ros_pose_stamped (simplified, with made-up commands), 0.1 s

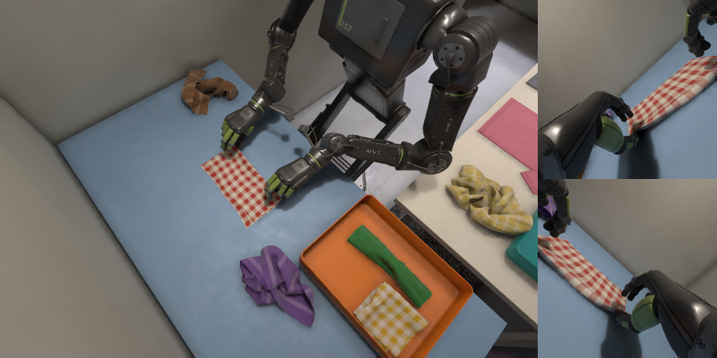R 457 -103 33, 54 1 -84, 83 14 53, 30, tips 15 24 124, 24 69 126, 6 69 125, -10 41 66, -21 39 59. L 455 105 32, 52 1 -85, -85 13 -52, 30, tips 15 -24 124, 24 -69 125, 6 -69 125, -10 -40 66, -21 -39 60. Base. Camera 745 349 830, -34 -32 -88, -76 65 5
right_pose: {position: {x: 0.4565, y: -0.1035, z: 0.0332}, orientation: {x: 0.629, y: 0.725, z: 0.186, w: 0.210}}
right_gripper: {position: 0.0303}
right_thumb: {thumb_x: 0.0148, thumb_y: 0.0241, thumb_z: 0.1245}
right_index: {index_x: 0.0240, index_y: 0.0694, index_z: 0.1257}
right_middle: {middle_x: 0.0063, middle_y: 0.0693, middle_z: 0.1251}
right_ring: {ring_x: -0.0099, ring_y: 0.0407, ring_z: 0.0657}
right_little: {little_x: -0.0213, little_y: 0.0391, little_z: 0.0595}
left_pose: {position: {x: 0.4554, y: 0.1049, z: 0.0324}, orientation: {x: -0.635, y: 0.724, z: -0.176, w: 0.205}}
left_gripper: {position: 0.0302}
left_thumb: {thumb_x: 0.0151, thumb_y: -0.0242, thumb_z: 0.1242}
left_index: {index_x: 0.0238, index_y: -0.0694, index_z: 0.1254}
left_middle: {middle_x: 0.0059, middle_y: -0.0695, middle_z: 0.1253}
left_ring: {ring_x: -0.0098, ring_y: -0.0405, ring_z: 0.0664}
left_little: {little_x: -0.0212, little_y: -0.0391, little_z: 0.0597}
base: {forward: 0.0000, left: 0.0000, turn_left: 0.000}

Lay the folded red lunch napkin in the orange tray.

right_pose: {position: {x: 0.4564, y: -0.1040, z: 0.0332}, orientation: {x: 0.629, y: 0.725, z: 0.186, w: 0.210}}
right_gripper: {position: 0.0297}
right_thumb: {thumb_x: 0.0150, thumb_y: 0.0249, thumb_z: 0.1245}
right_index: {index_x: 0.0239, index_y: 0.0694, index_z: 0.1257}
right_middle: {middle_x: 0.0061, middle_y: 0.0692, middle_z: 0.1259}
right_ring: {ring_x: -0.0099, ring_y: 0.0408, ring_z: 0.0657}
right_little: {little_x: -0.0210, little_y: 0.0390, little_z: 0.0595}
left_pose: {position: {x: 0.4556, y: 0.1059, z: 0.0326}, orientation: {x: -0.635, y: 0.724, z: -0.176, w: 0.205}}
left_gripper: {position: 0.0304}
left_thumb: {thumb_x: 0.0152, thumb_y: -0.0235, thumb_z: 0.1241}
left_index: {index_x: 0.0244, index_y: -0.0693, index_z: 0.1256}
left_middle: {middle_x: 0.0059, middle_y: -0.0689, middle_z: 0.1251}
left_little: {little_x: -0.0210, little_y: -0.0390, little_z: 0.0597}
